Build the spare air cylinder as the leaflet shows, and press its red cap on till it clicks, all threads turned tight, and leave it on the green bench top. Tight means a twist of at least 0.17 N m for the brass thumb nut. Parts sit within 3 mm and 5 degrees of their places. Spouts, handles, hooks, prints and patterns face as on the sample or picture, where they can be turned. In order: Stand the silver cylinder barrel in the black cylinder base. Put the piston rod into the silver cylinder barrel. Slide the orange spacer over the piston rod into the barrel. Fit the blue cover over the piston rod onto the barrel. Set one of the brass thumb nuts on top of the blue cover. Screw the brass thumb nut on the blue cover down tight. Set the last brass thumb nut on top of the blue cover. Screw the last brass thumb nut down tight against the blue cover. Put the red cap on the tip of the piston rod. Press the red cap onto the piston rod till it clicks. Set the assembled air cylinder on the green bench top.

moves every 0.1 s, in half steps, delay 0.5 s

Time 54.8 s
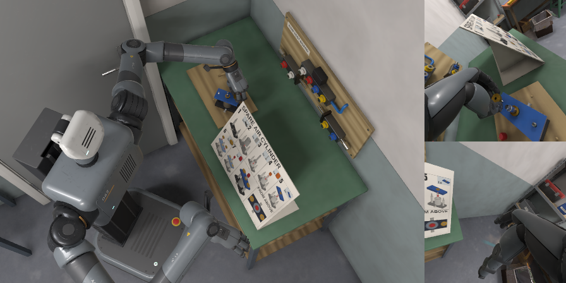C566 R500860327500600500591500459096t517487622i529606624m506607625r482607621e427816261 L509904484500600500444500583017t517468623i525435624m506435624r486457556e414833491

hold
hold
L500508500500512500500
L500508500500532500500e531500502
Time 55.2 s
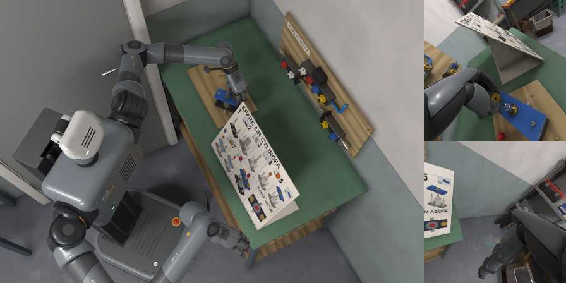C566 R500860327500600500591500459096t517487622i529606624m506607625r482607621e427816261 L509906484500600500444500583017t517468623i525435624m506436624r486457556e415834491

L500510500501564502500e563500502
L501508502501594502500e592502498
L503502500501608502500e602500491
L502502499501610502500
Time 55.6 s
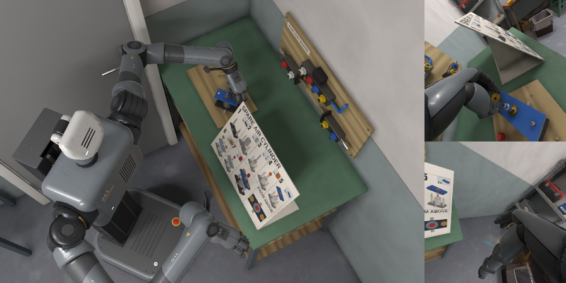C566 R500860326500600501591500459096t517487622i529606624m506607625r482607621e427816261 L509907484500600500444500583016t517469623i525435624m506436624r486457556e415834490

L500502500501610502500
L500502500501610502500
L500502497501610502500e564480483
L500502497501606502500e552468490
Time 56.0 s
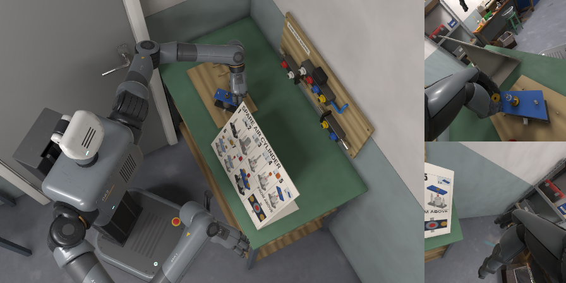C566 R500860327500600500591500459096t517487622i529606624m506607625r482607621e427816261 L509908484501600500495500600017t517468623i525435624m506436624r486457556e427835490

L499502498501578502500e531470495
L497502500500548500500e517474500
L497502500500522500500
hold
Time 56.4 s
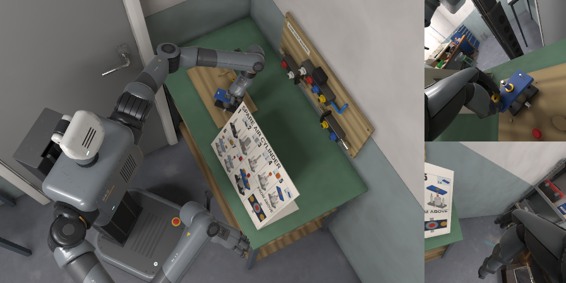C566 R500860326500600500591500459096t517487622i529606624m506607625r482607621e427816261 L510907485500600500569500572017t517469623i525435624m506436624r486457556e445834487

L498502501500502500500
hold
hold
Lt501492498i500504500
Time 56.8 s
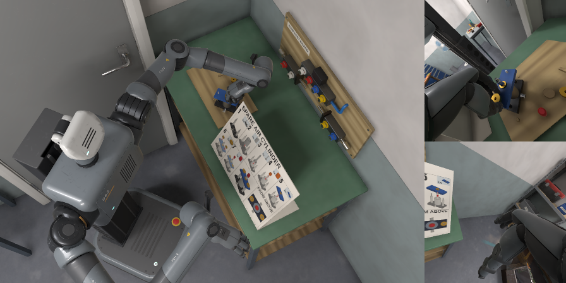C566 R500860326500600500591500459096t517487622i529606624m506607625r482607621e427816261 L510907484500600500596500529017t517469623i525435624m506436624r486457556e453828485

Lt500497500i500501500m500501500
Lt500501500i500499500m500499500
Lt500501500m500498500
Lt500501500i500498500m500498500
L500502500t500502500i500497500m500497500
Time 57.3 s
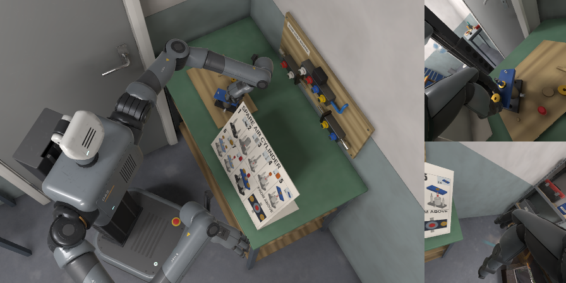C566 R500860326500600501591500459096t517487622i529606624m506607625r482607621e427816261 L510907484500600500596500528018t517470624i525435625m506436624r486457556e453827485

Lt500502500
Li500499500
Lt500503500r500501503
Li500499500m500499500r500502506
L500500500500498500500r500502507
L500498500500490500500r500501506
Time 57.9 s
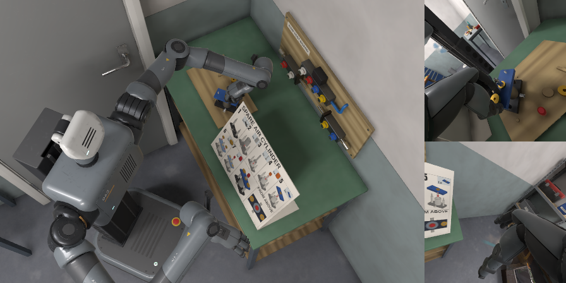C566 R500860327500600500591500459096t517487622i529606624m506607625r482607621e427816261 L510908485500600500596500528023t517472624i525432624m506433624r486457556e453828485

L500496500500476500500t500501500r500501504
L498496501500440500500r500500503
L498496501500404500500r500500502
L498496501500388500500e458486520
L498496501499386498500
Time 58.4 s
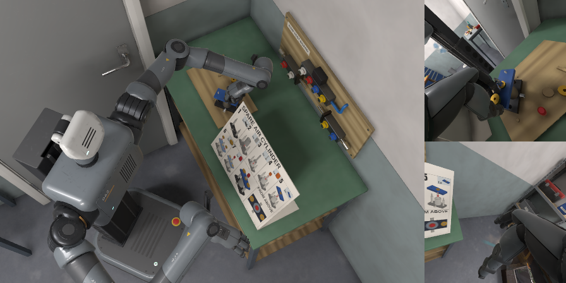C566 R500860327500600500591500459096t517487622i529606624m506607625r482607621e427816261 L510908485500600500596500529027t516475624i526431624m506431624r487459562e453828485

L498496501499386498500
L497496500497386500500
L497498500499386498500e405470522
L498500501499394498500t500497500i500502500m500502500
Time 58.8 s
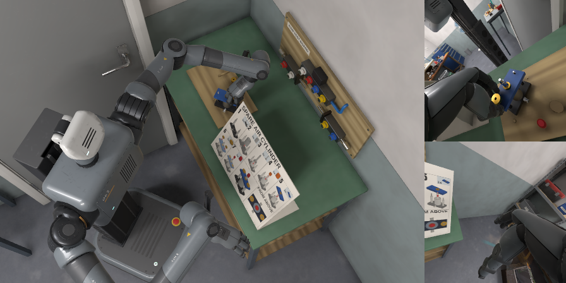C566 R501860326500600501591500459096t517487622i529606624m506607625r482607621e427816261 L510907484500600500575500566028t516476623i526431624m506431624r487460566e450828487

L498500501499424498500t500495500i500504500m500504500
L500500500499460498500e458504500
L500500500499492498500t500496500i500499500m500504500
L500502500499516498500t501497499i500502499m500501499
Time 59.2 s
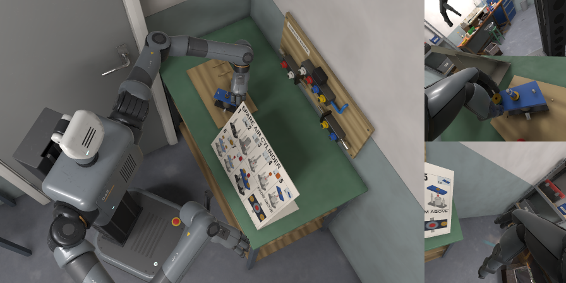C566 R500860327500600500591500459096t517487622i529606624m506607625r482607621e427816261 L509907484500600500500500600028t516476623i526431624m506431624r487460567e435823492

L500504500500558500500t501488496i499507498m500505498r500500498
L502502499501594502500t502483494i499510498m500507497r500500497e583526489
L502500499501610502500t502481493i499511497m500509496
L502500499503614500500t502478492i499512497m500510496r500500497
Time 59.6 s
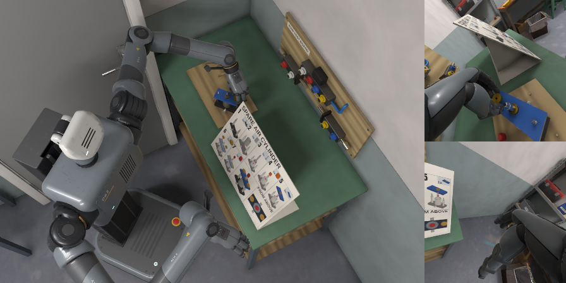C566 R500860326500600501591500459096t517487622i529606624m506607625r482607621e427816261 L509907484500600500446500584022t516472624i525432625m506434624r487460567e421819494

L500500497503616500500t502476491i499513496m500511496r500500497e589506476
L499500498501616502500t502476490i499513496m500511496
L499500498501614502500i499512496m500510496r500500497e558500478
L499500498503608500500t502483494i499509497m500507497
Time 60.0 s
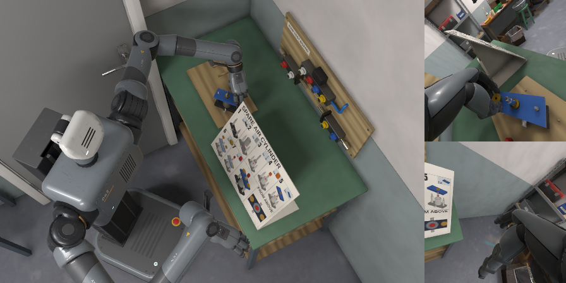C566 R500860327500600500591500459096t517487622i529606624m506607625r482607621e427816261 L509907484500600500482500598017t517468622i525434624m506436623r487460565e429825493

L498500501503578500500t501494498i500503499m500503499r500500501
L498500501500542500500t500501500i500499500m500499500
L498500501500510500500t500501500i500499500m500499500
L498498501500482500500t500501500i500498500m500498500
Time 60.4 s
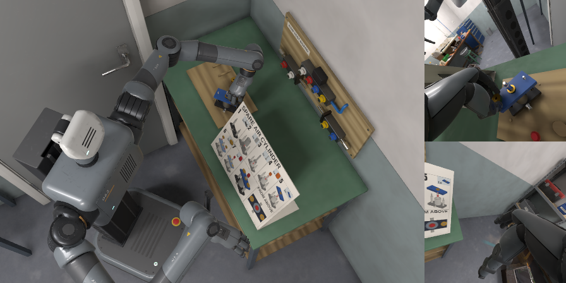C566 R500860327500600500591500459096t517487622i529606624m506607625r482607621e427816261 L510907485500600500563500578015t517468622i525435624m506436623r487460561e448827488

L498498501500440500500t500501500i500498500m500498500
L498498501500404500500t500502500i500498500m500498500
L498498501499386498500i500499500e454486521
L498496501499384498500i500501500
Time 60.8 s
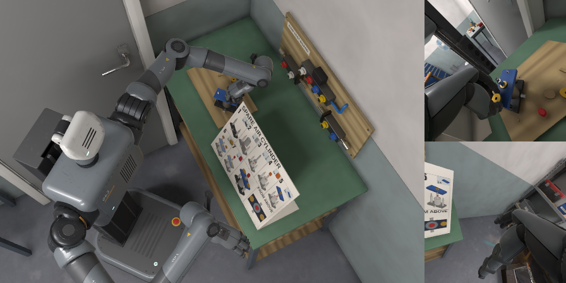C566 R500860326500600501591500459096t517487622i529606624m506607625r482607621e427816261 L510907484500600500595500530018t517469623i525434624m506436623r487460561e453827486

L500496500499384498500t500503500i500500501r500500502
L500498500499386498500m500499500r500500503
L498500501497384500500t500503501i500499500m500499501r500500504e406470520
L498500501499390498500t500499501i500504500m500501501r500500503
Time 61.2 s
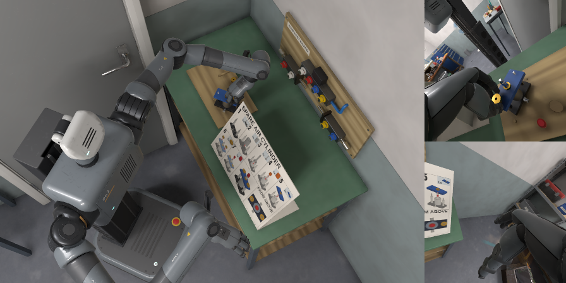C566 R501860327500600501591500459096t517487622i529606624m506607625r482607621e427816261 L510907485500600500576500565022t517471623i525432624m506433624r487460562e450827487

L498500501499424498500t500496501i499506500m500504501r500500502e433488506
L500500500498460497500t500495500i500501500m500505500e456508500
L503502500499482498500i500503499m500501499
Lt501490497i500505498m500503498r500500498
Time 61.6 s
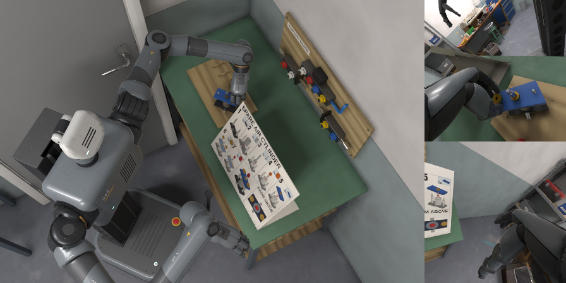C566 R500860327500600500591500459096t517487622i529606624m506607625r482607621e427816261 L509907485500600501501499600026t517474623i525431625m506432624r487460563e435823492

L500500500t501491497r500500497
Lt501489496i499507498m500504498
Lt501487496i499508498m500505498r500500497
Lt502486495i499509497m500506498r500500497
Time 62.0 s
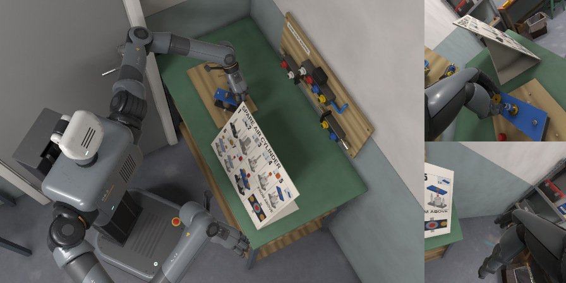C566 R500860326500600501591500459096t517487622i529606624m506607625r482607621e427816261 L509907484500600500446500584021t517472624i525434625m506434625r487460566e421820494

Lt502484495i499510497m500506498
L500496497t502483495i499511497m500507498r500500497
hold
L502498499t502485495m500506498r500499497
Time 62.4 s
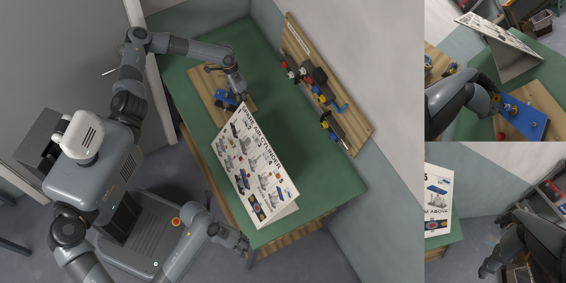C566 R500860327500600500591500459096t517487622i529606624m506607625r482607621e427816261 L509907484500600500444500583018t517469623i525434624m506436623r487460564e420820494

Lt502486496i499509498m500505498
Lt501487496m500504498r500499498
L500498500500504500500t501488497i499508498m500503499r500499499
L500498500500512500500t501489497i499507498r500499499
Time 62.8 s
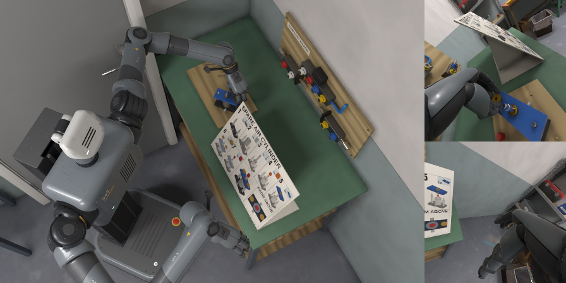C566 R500860327500600500591500459096t517487622i529606624m506607625r482607621e427816261 L509907484500600500444500583017t517469623i525435624m506437623r487460560e420820494

L500498500500538500500t501490497m500503499r500499499
L502500499500578500500
L502500499501604502500t501491498i500506498m500503499e591528486
L502500499503612500500t501489497i499507498
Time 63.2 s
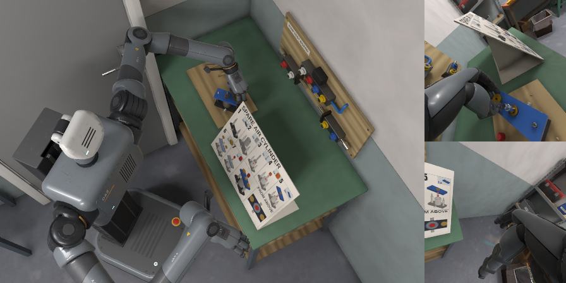C566 R500860327500600500591500459096t517487622i529606624m506607625r482607621e427816261 L509907484500600500444500583017t517469623i525435625m506437623r487458557e420820494

L502500499503614500500t501487496i499508498m500504498
L500500497501616502500t502485496i499509498m500505498e582510473
L499500498501616502500t502485495
L500500500503614500500t502484495i499510497m500505498
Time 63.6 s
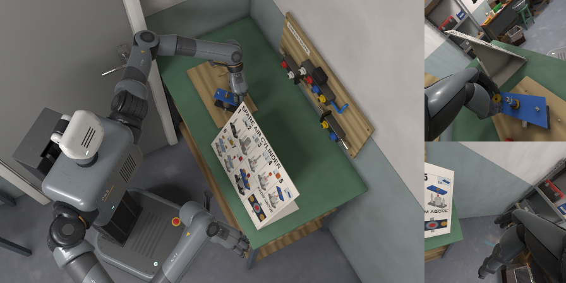C566 R500860327500600500591500459096t517487622i529606624m506607625r482607621e427816261 L509907484500600499482501598017t517470623i525435625m506437624r486457556e427824493

L500500500503594500500t501492498i500505499m500503499
L499500498501562502500t500501500i500501500m500501500
Lt500502500i500499500m500499500
L498500501502496499500t500502500i500499500m500498500
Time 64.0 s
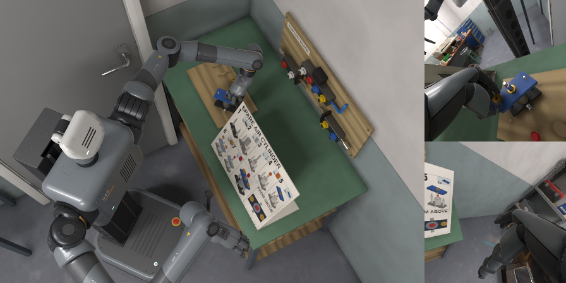C566 R500860327500600500591500459096t517487622i529606624m506607625r482607621e427816261 L510907484500600499562500578017t517469623i525435625m506437623r486457556e446828488

L498498501502460499500t500502500i500498500m500497500
L498496501500420500500t500502500i500497500m500497500e483494510
L498496501498394501500t500502500
L500498503499386498500t500502500m500498500r500502504
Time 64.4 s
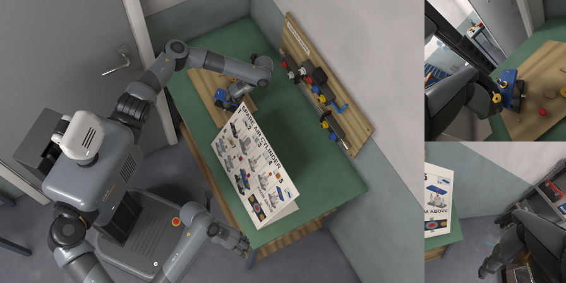C566 R500860326500600500591500459096t517487622i529606624m506607625r482607621e427816261 L510907484500600500595501530019t517471623i525434625m506437624r486457556e453828485

L498498501499386498500m500498501r500501505
L498498501497386500500t500502501m500498501r500501505
L498498501497384500500m500498501r500501506e408476522
L497500502499384498500t500501500r500501505
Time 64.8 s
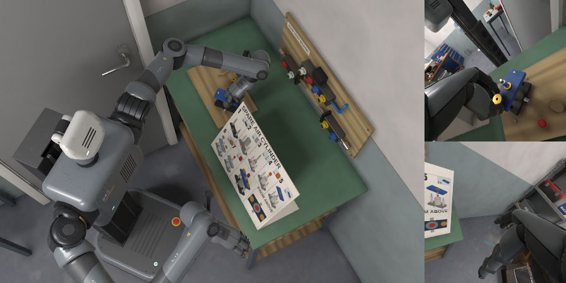C566 R500860327500600501591500459096t517487622i529606624m506607625r482607621e427816261 L510906484500600500576500565024t517473623i525431625m506434624r486457556e451828486

L497500500499406498500t500494500i499507500m500505500r500501504
L499500498499442498500r500500502
Lm500505500e476502500
L501502502500502500500t500495498i500504498m500501499
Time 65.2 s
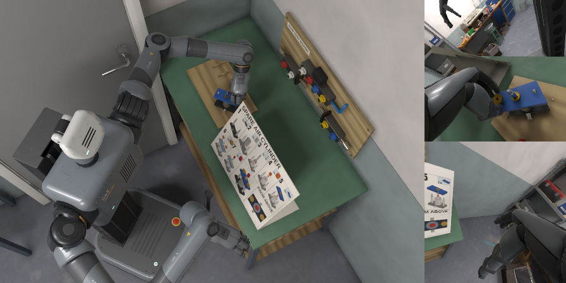C566 R500860327500600500591500459096t517487622i529606624m506607625r482607621e427816261 L509907484500600500501500600028t517475624i526430625m506432624r487459561e437826491

L501502502500536500500r500500497
L501504502502578499500
L502502499500606500500t501494498i500505498m500502499r500500497
L502500499501614502500t501486496i499509498m500506498r500500497
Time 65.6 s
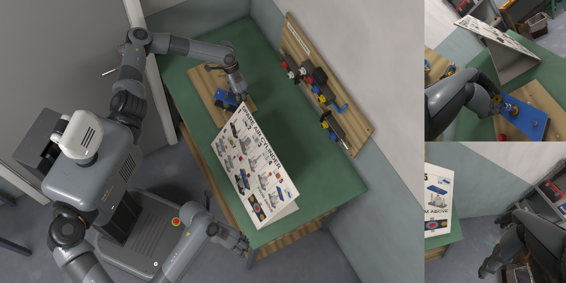C566 R500860327500600501591500459096t517487622i529606624m506607625r482607621e427816261 L509906484500600500446500584020t517471624i525435626m506435625r487460566e421820494

L502500499501616502500t502477492i499513496m500510496r500500497e597506477
L502500499501616502500t503474490i499515495m500511495r500500497
L500500500501616502500t503474490m500510496r500500497e573504475
L500500500500616500500t503476491
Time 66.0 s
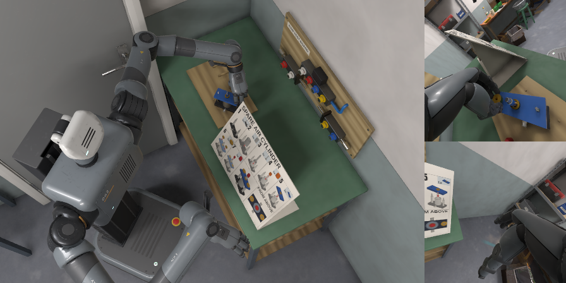C566 R500860327500600500591500459096t517487622i529606624m506607625r482607621e427816261 L509907484500600500481500598018t517470623i525435624m506435624r487460564e426825493

L500500500500596500500t501488496i499507498m500505498r500500499
L500500497501562502500t500501500i500500501m500501500r500500502
L499500498503526500500t500501500i500499500m500499500r500500502
L500500500502498499500t500501500i500499500m500498500
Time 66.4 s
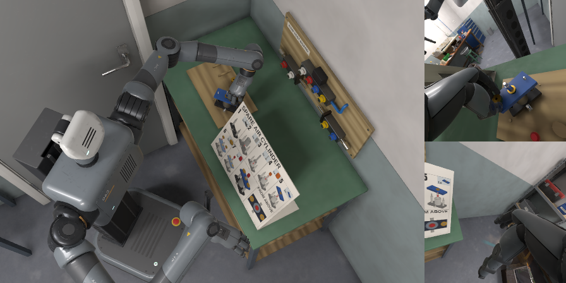C566 R500860327500600500591500459096t517487622i529606624m506607625r482607621e427816261 L510907485500600500562500579015t517469622i525436624m506437623r487460560e445828489

L500498500500462500500t500501500i500498500m500498500
L498498501500420500500t500502500i500498500m500498500e480496510
L498498501499394498500
L498496501497386500500
